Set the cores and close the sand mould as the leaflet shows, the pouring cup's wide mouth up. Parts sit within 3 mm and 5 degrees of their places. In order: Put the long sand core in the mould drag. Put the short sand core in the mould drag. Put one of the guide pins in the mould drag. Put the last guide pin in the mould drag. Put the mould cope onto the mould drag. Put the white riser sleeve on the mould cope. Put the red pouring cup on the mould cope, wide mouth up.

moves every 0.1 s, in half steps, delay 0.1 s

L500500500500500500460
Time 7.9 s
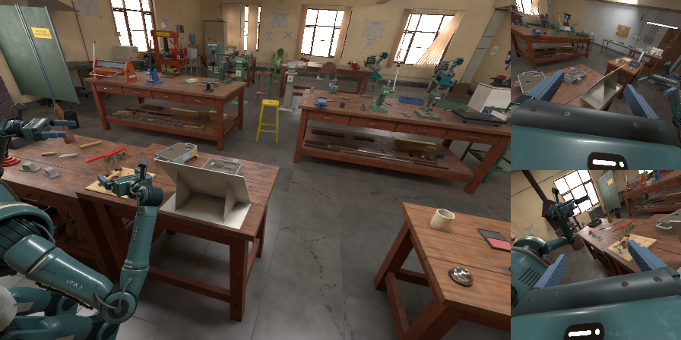C532 R384618423423507564564520575110e416671338 L319597469594506534534501406110e218650459

L499510506496496503460
L494526515493492505460
L490546527490486510460
L486564538485480515460
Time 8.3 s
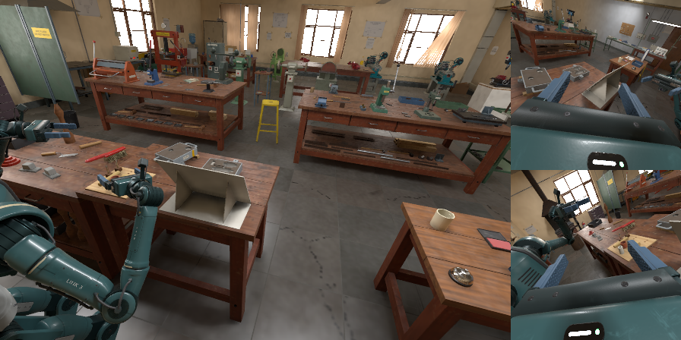C532 R385618423423507564564520575110e416671338 L318601472592510538538498408085e217650459

L486574542482476517460
L485578544481474519500
L482580545481474519500
L482578545482474517500
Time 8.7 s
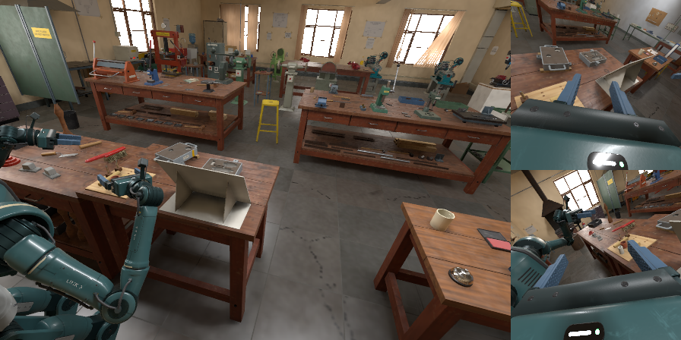C532 R385618423423507564564520575110e416671338 L315617481581528551555492417049e214652456

L482576545482474517500
L482578542479474518500
L482578542479474518500
L483578541482474517500
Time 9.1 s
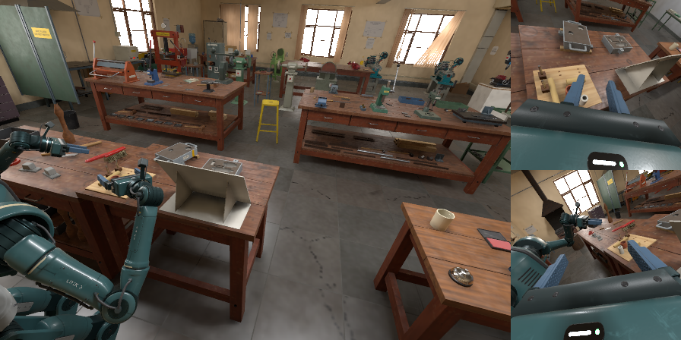C532 R384618423423507564564520575110e416671338 L311635491566546560571489431040e215655456

L483576541482474517500
L481576540481474519500
L481576540481474519500
L481576540482474517500
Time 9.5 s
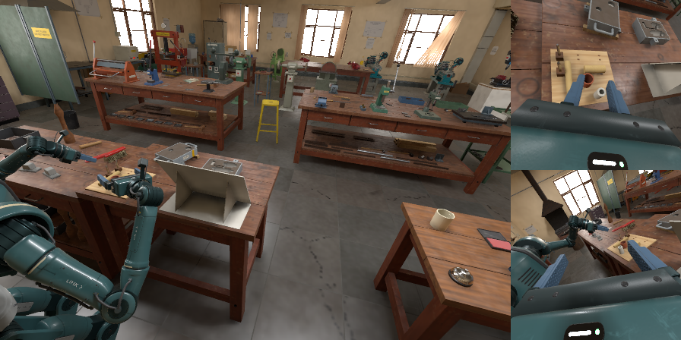C532 R384618423423507564564520575110e416671338 L307652500546563563585491447040e218657456

L481576540482474517500
L479576539479474518500
L482568533482478516500
L485556528486482513500
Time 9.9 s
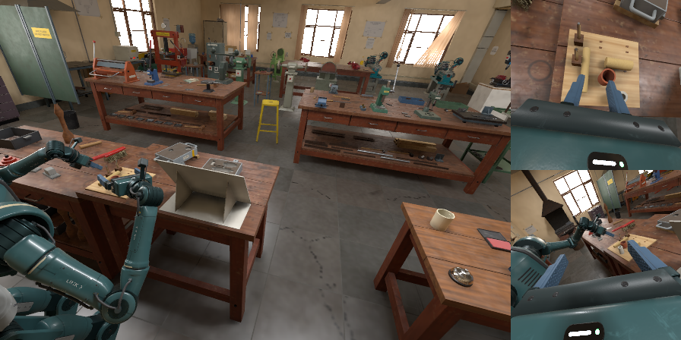C532 R385618423423507564564520575110e416671338 L303668509525577559594496466040e224660457

L490540519490486510500
L496520512494492506500
L497508505
L499504502
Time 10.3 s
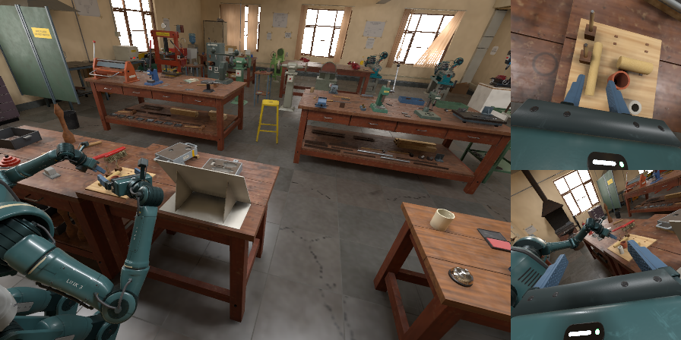C532 R385618423423507564564520575110e416671338 L301676512515582556597500474040e228661458

hold
L500500500
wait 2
L501504503
L504520518
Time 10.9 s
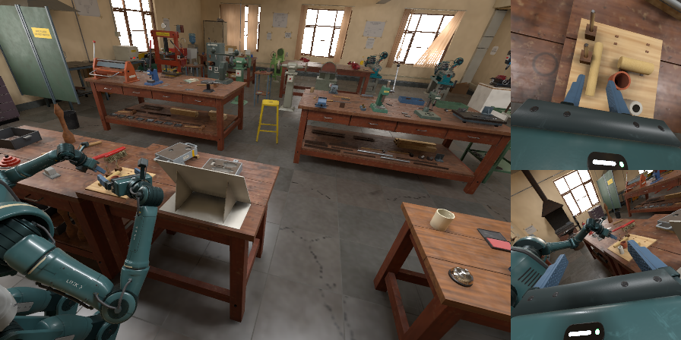C532 R384618423423507564564520575110e416671338 L301676513515582556597500474040e228661458

L508540536
L509552541
L508554536499500502500
L505550521
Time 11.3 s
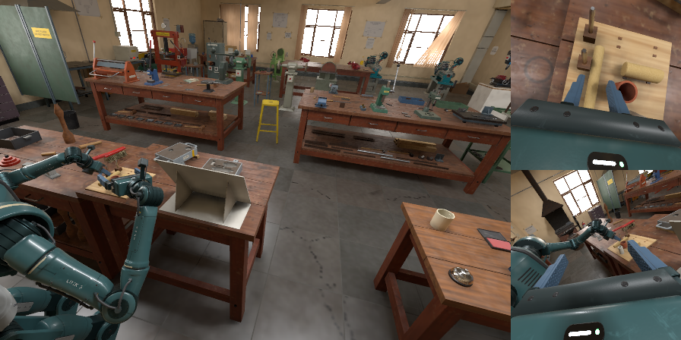C532 R384618423423507564564520575110e416671338 L303685520515582555597500474040e230662458

L503546506
L500534500
L500520500
L500508500
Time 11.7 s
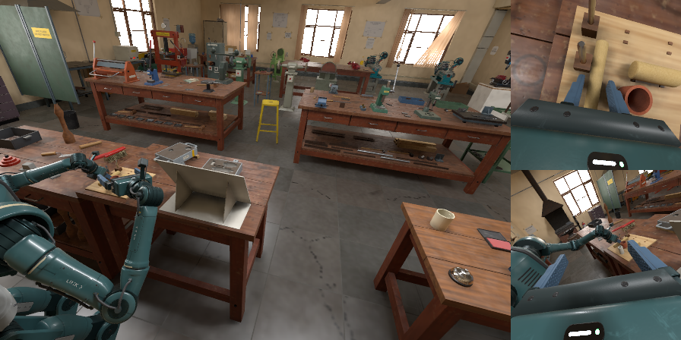C532 R384618423423507564564520575110e416671338 L303694522514582555597501474040e231665456

hold
hold
L500500500500500500494
hold
L500500500500500500494
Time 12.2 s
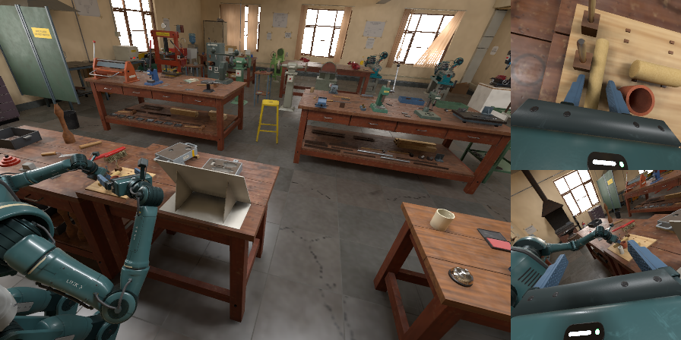C532 R384618423423507564564520575110e416671338 L303694522514582555597501474037e231666456

L500500500500500500494
L500500500500500500494
L500500500500500500494
L500500500500500500494
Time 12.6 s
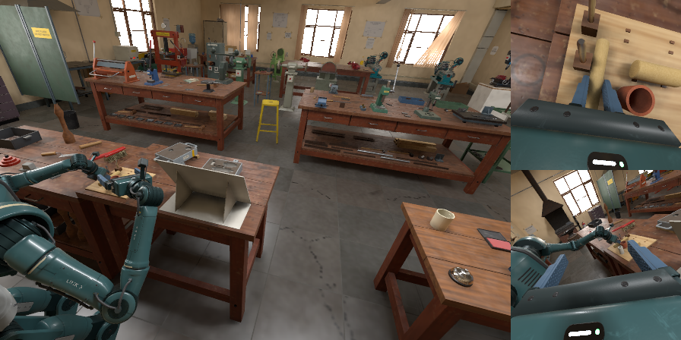C532 R384618423423507564564520575110e416671338 L303694522514582555597501474025e231666456

hold
hold
L500500500500500500494
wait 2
R499500511496504495500 L500466500
R498498521492510493500 L499432497
R497498530490514490500 L501410485501506498500
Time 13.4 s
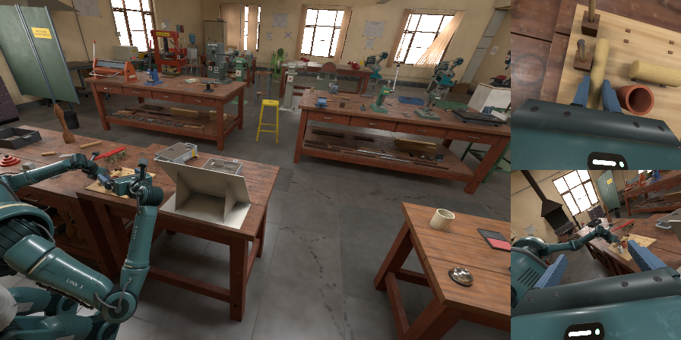C532 R384618424424509564565520573110e417670338 L303692522514582555597501474023e231665457

R496498537487516486500 L505406471500512500500
R496496541485516485500 L506402464500516500500
R496498541485518485500 L506402460500518500500
R498498542485520485500 L505404457500518500500
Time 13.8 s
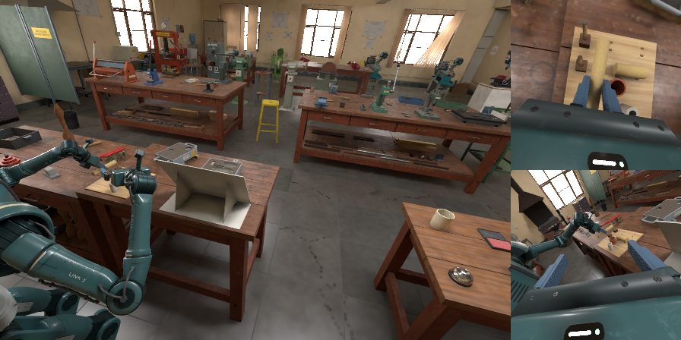C532 R384618432433522571574520564110e423659339 L304672516519582554594500467023e230658460

R498498542484520484500 L507404458498518499500
R499498543484520484500 L507402458498518499500e505448521
R499496543485520485500 L508402456500520500500e490426522
R498496542485520485500 L506404455500520500500e485412519
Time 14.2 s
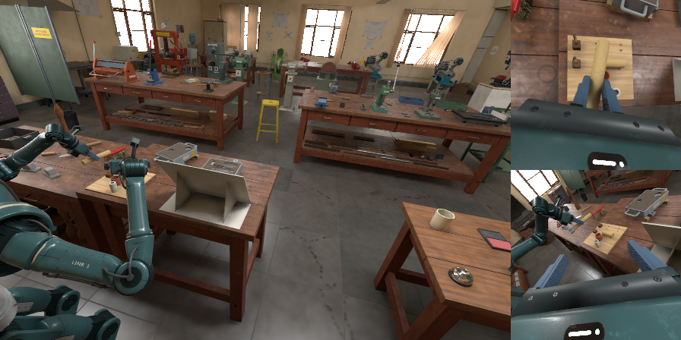C532 R383617441448538576585518549110e429645344 L305650507527582551589500454023e230649464

R498496542484518484500 L506404455499518502500e485404515
R498496542484518484500 L505404457500518500500e485398508
R499496540484520484500 L505404457498518499500
R498496538486520483500 L505404457498518499500e495414497
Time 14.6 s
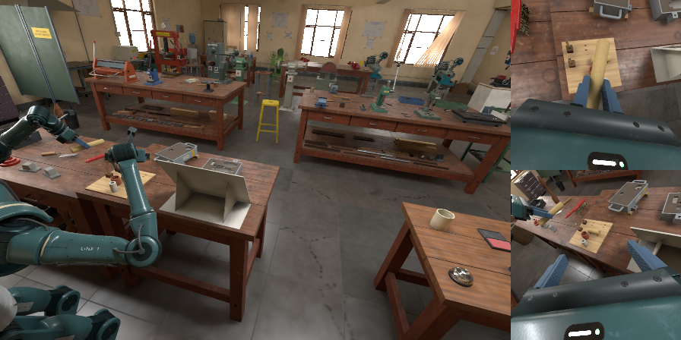C532 R383617450464552577593513535110e430640360 L306629497533582547581501442023e227628467

R498496538486520483500 L508404456500518500500e493406492
R499496536485518485500 L505402457500518500500e499414488
R498494533487516486500 L506408460500518500500e505426487
R500496530488514489500 L504426468500514500500e503440486
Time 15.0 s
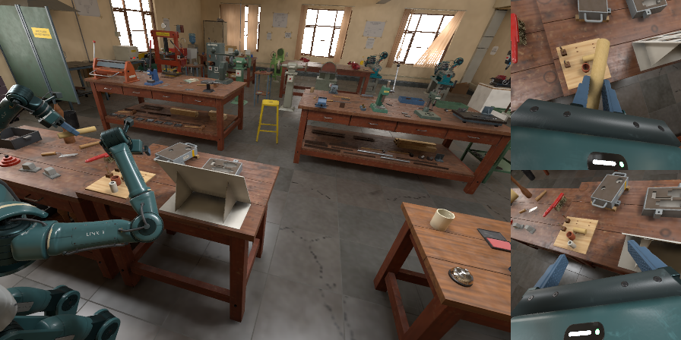C532 R383616459482564575598505520110e427633375 L307608487539582542572500431023e227610466

R499498522491510491500 L503446474500510500500e500454487
L502472488e498476492
L502490496
R502500501500502500500
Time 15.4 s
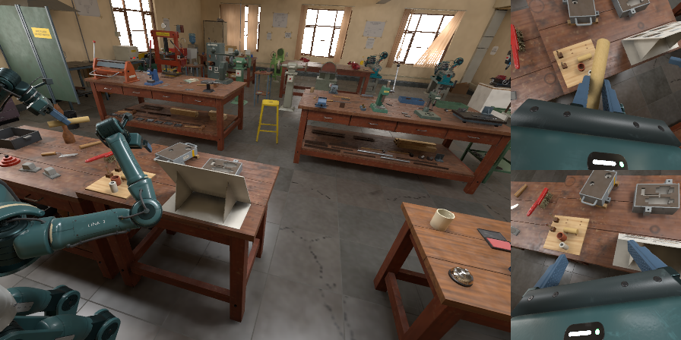C532 R383615463491570571599500512110e424628383 L308596481542582538567500426023e227599464

hold
hold
hold
B501499496
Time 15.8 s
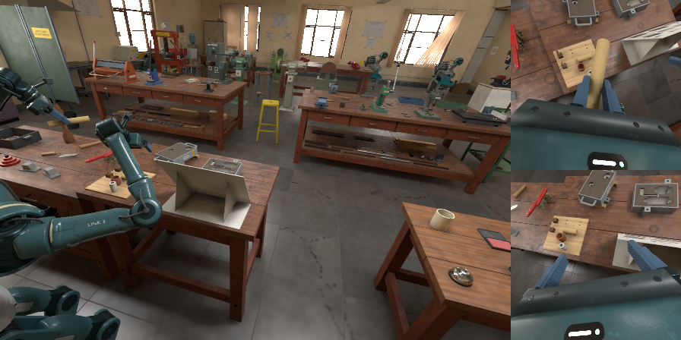C532 R383615464492570571599500511110e424628383 L308596481542582538567500426023e227599464

B503497490
R501500498 B505495482
B507494475
B509492468
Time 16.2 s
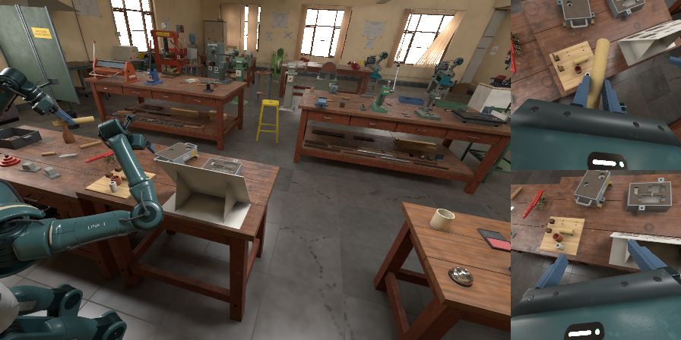C532 R389615461495570571600500507110e426628380 L315596482544582537564500423023e232599466

B511490461
B513488455
B515486449
B516484443
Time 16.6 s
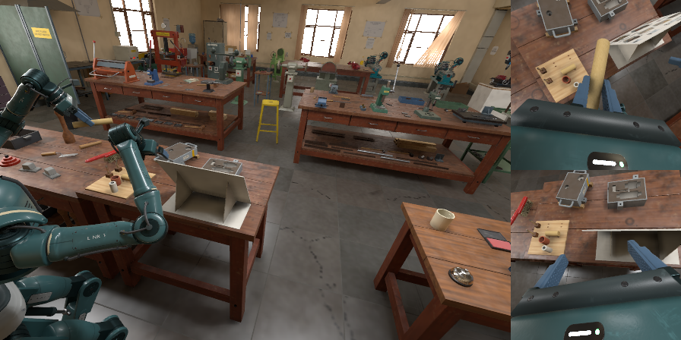C532 R407615451504570572600500495110e433628367 L336596481548582531554500416023e251599475

B517483438
B519482434
B520481429
B520480426
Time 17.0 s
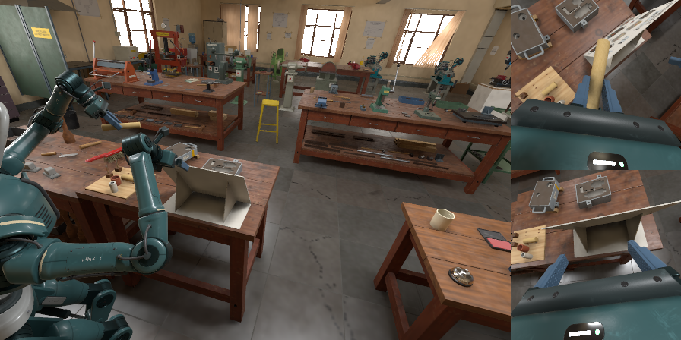C532 R433615432518570569597500476110e442628345 L369596475553582521537500407023e283599486

B521479423
B522478420
B522477418
B523477417
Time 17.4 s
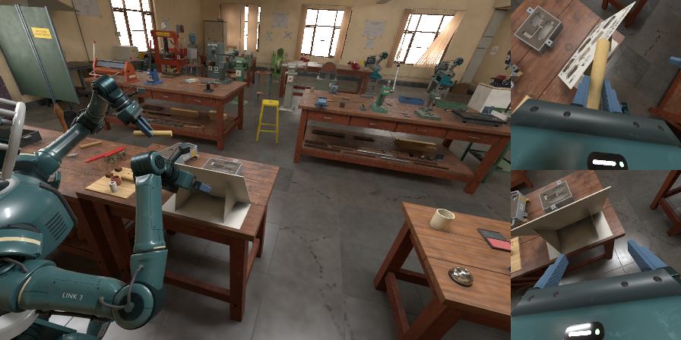C532 R459615402534570563588500453110e447628316 L408596459556582508513500401023e325599490

B523477417
B523477417
B522477418
B522478419
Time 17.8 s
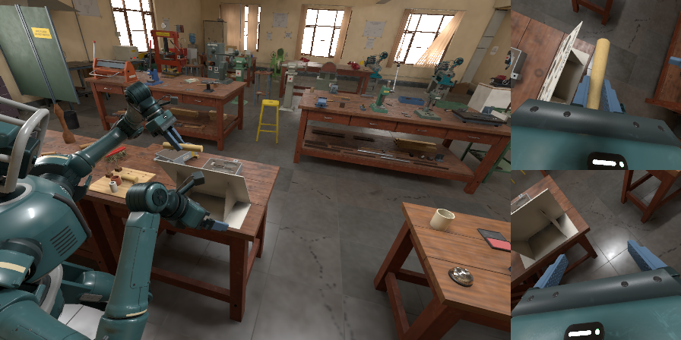C532 R478615364548570553574500432110e445628284 L443596432556582493488500401023e371599483

B521479422
L499500502498500499500 B521480424
B520480428
L498498499 B519481432
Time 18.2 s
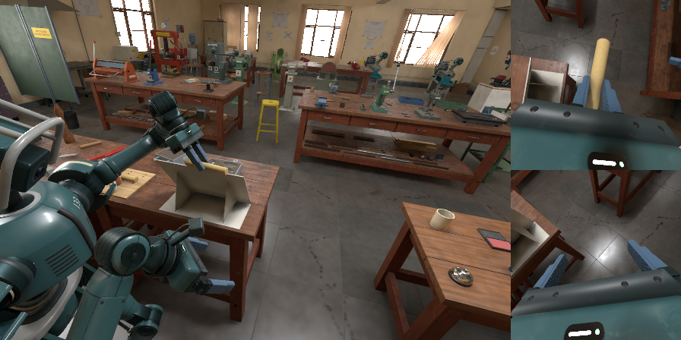C532 R487615326560570540556500417110e436628255 L468596400553582480465500406023e411600466

B518483436
B516484441
B515486447
B513487453
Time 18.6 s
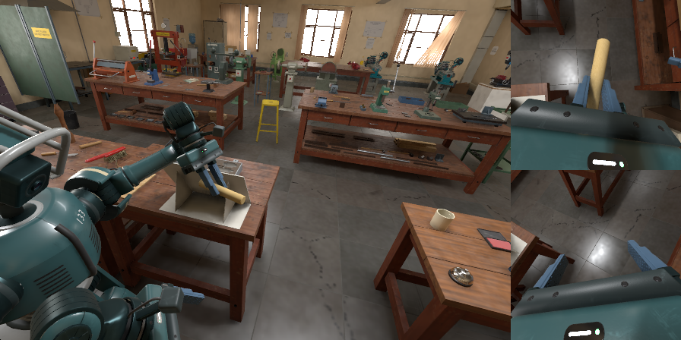C532 R487615294566570528539500408110e423628234 L483596370548582470448500415023e440600445

B512489459
B510491465
B508493472
B506495479
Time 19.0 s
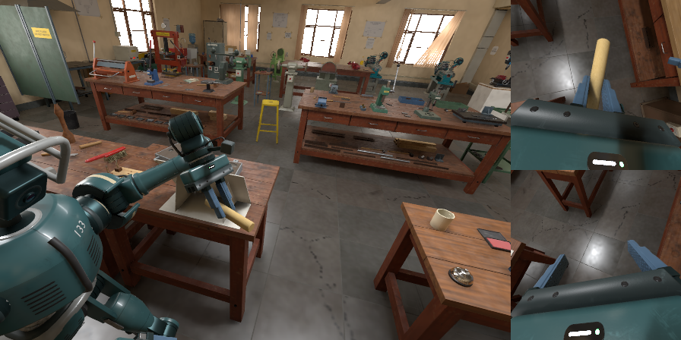C532 R484615274569570520528500404110e412628221 L489596350545582464438500422023e457600429

B504497487
B502498494
B504500499
B511502500
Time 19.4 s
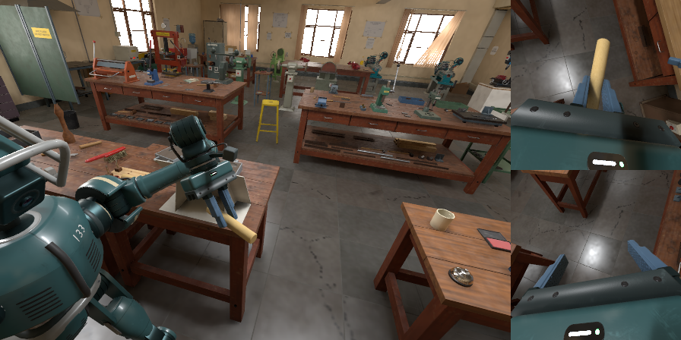C532 R483615268570570517524500403110e408628217 L490596345543582463435500424023e462600423

B522503500
B532504500
B541505500
B548506500
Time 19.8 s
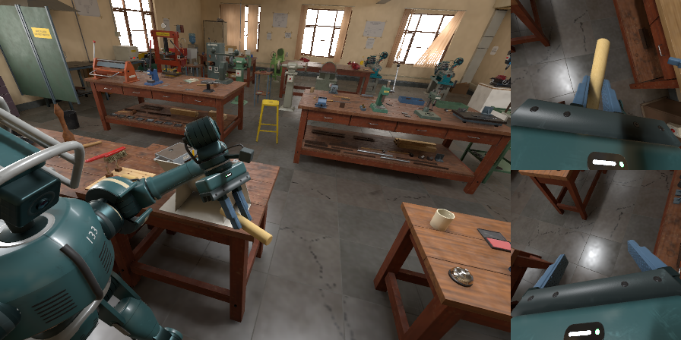C532 R493615267570570517524500403110e417628216 L501596343544582463435500424023e471600422

B555506500
B560507500
B564508500
B566509501
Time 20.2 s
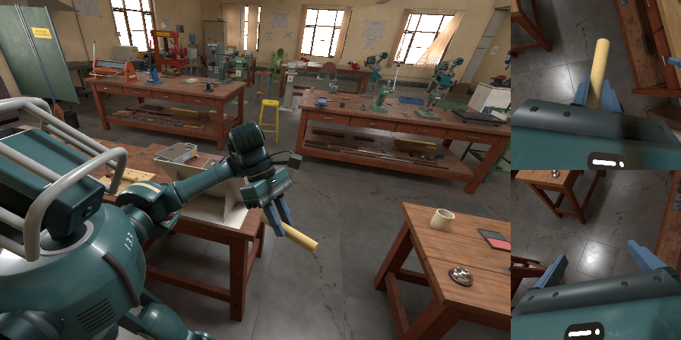C532 R518615263570570517524500403110e440628212 L526596340543582463435500424023e494600418

B567508501
B566508500
B564508500
B561508500
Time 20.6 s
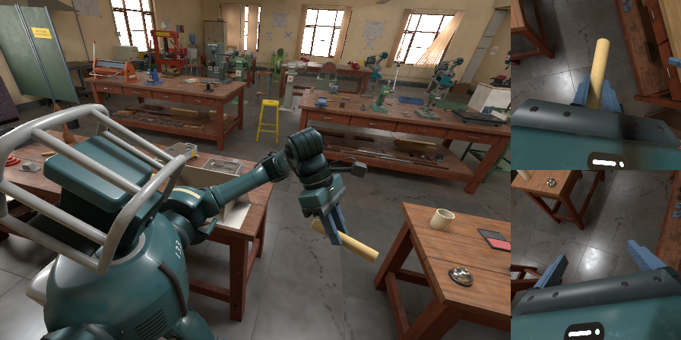C532 R547615259569570518525500403110e470628208 L555596335543582463435500424023e523600414

B556507500
B550506500
B542505500
B533504500
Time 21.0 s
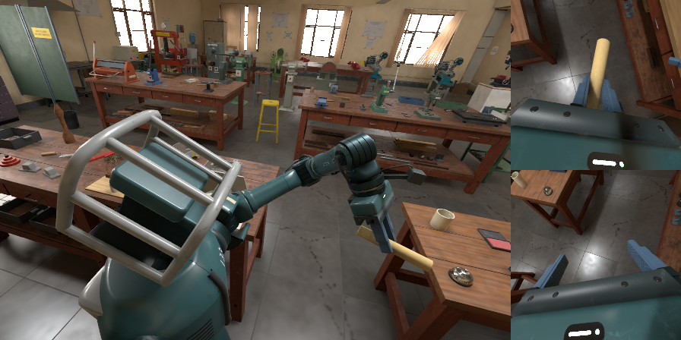C532 R571615256569570518525500403110e495628204 L579596332543582463435500424023e548600410

B524503500
B515502500
B506501501
B503500504
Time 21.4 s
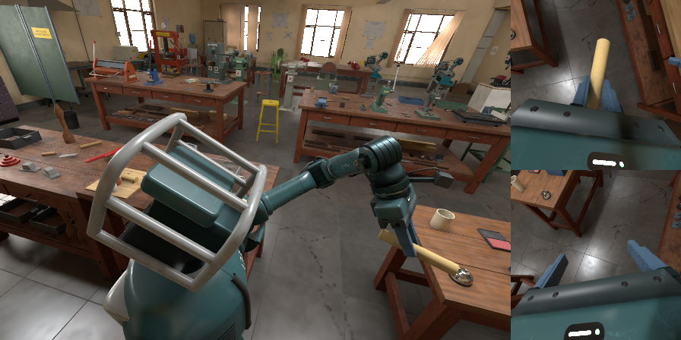C532 R581615254569570518525500403110e506628203 L588596331543582463435500424023e559600408

B506500510
B513500517
B518501524
B523501531
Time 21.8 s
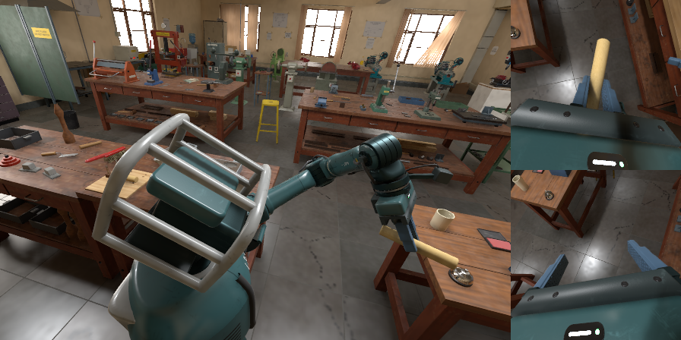C532 R586615258569570520528500404110e512628203 L591596334545582465438500421023e560600410

B527501538
B532501543
B536502549
B539503554
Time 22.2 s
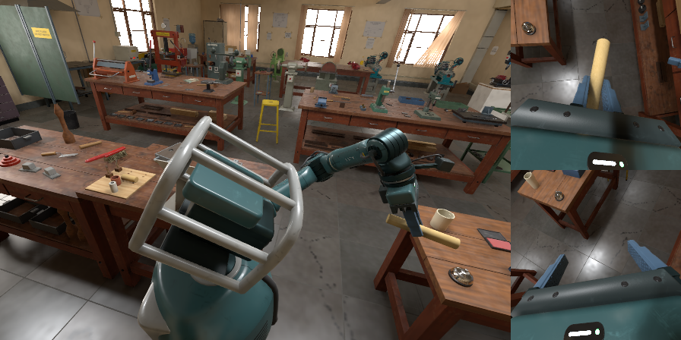C532 R606615270566570528540500408110e537628207 L601596347549582470448500414023e561600418

B542503560
B546503564
B549504568
B552504572
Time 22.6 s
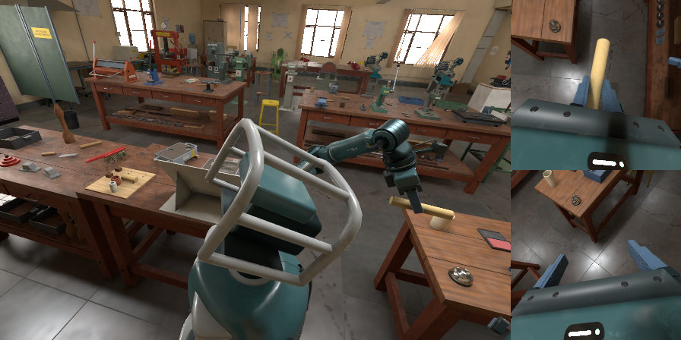C532 R633615294559570540556500417110e575628218 L614596369554582480465500406023e561600430

B554504576
B556505578
B558505580
B559505582
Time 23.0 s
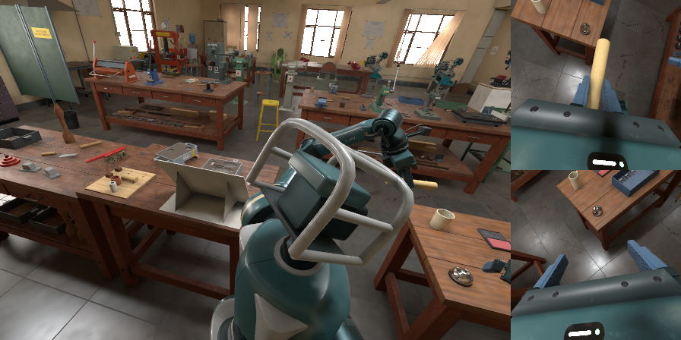C532 R659615331548570553574500432110e620628243 L624596398557582493488500401023e558600446

B559505583
B559506584
B560506584
B559505583
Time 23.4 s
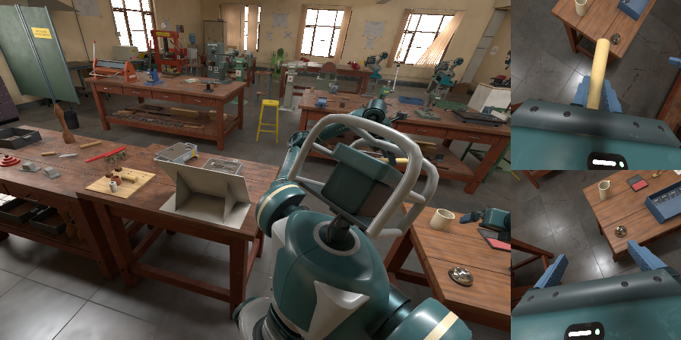C532 R677615376533570563588500453110e661628281 L626596433557582508513500401023e550600462

B558505581
B557505580
B556505577
B553504574
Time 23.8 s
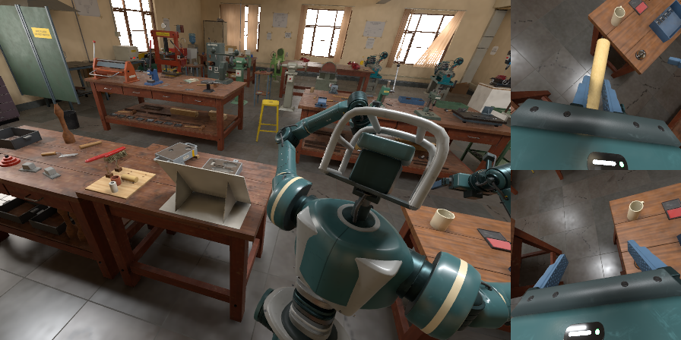C532 R684615424517570570597500477110e692628328 L620596466553582521537500407023e539600476

B551504571
B548503567
B545503563
B541503558
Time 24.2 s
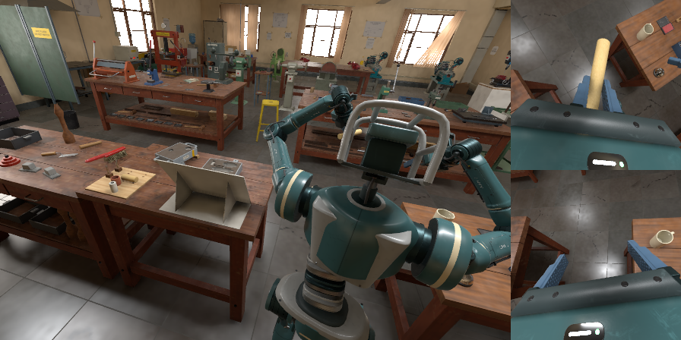C532 R680615465502570571600500498110e708628374 L608596492547582532556500417023e527600485

B538502553
B534502547
B529502541
B525501535
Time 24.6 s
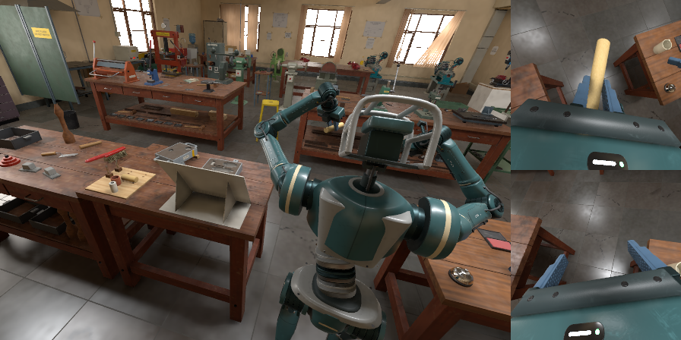C532 R671615493491570571599500513110e714628410 L596596510542582539568500427023e517600490

B521500529
B516500522
B511500515
B506500508
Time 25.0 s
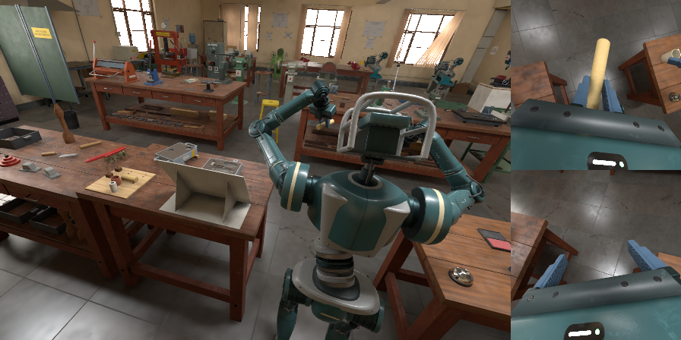C532 R665615508485570570598500521110e714628430 L589596518539582542574500433023e511600492

hold
hold
hold
B503500501
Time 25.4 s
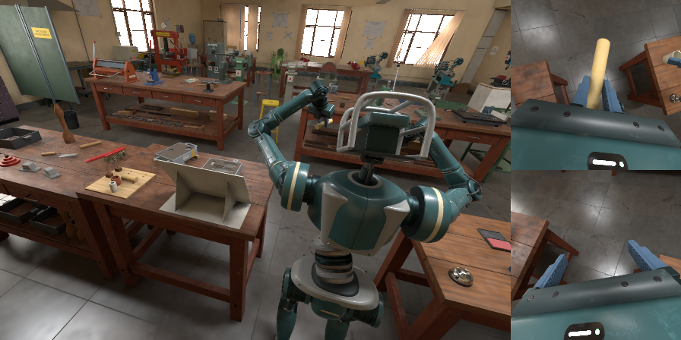C532 R664615509484570570598500522110e714628434 L588596518538582543575500434023e510600492

B509500501
B516501500
B522501500
B528501501
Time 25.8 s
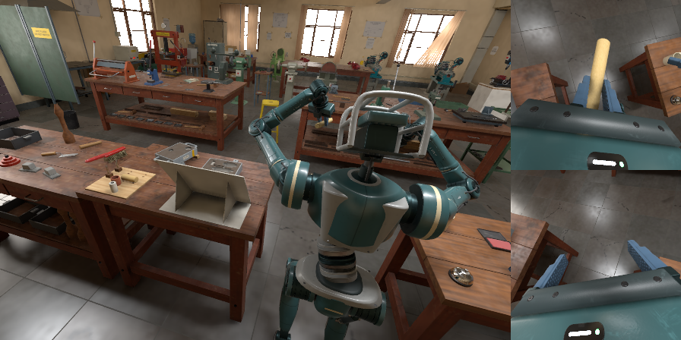C532 R665615513484570570598500522110e715628437 L589596523538582543575500434023e511600495

B534501501
B539501501
B544501501
B549502501
